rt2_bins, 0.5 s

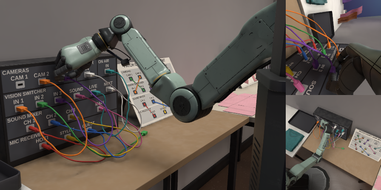R 342 662 1036, 34 66 -67, -88 47 1, 7, tips 23 38 128, 24 73 130, 8 55 75, -14 52 68. Base. Camera -597 243 1205, 96 15 -22, 16 -99 0

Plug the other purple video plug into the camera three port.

0 130 132 127 128 128 128 255 128 128 128 128 128 128 128 128 128 128 128 128 128 128 128
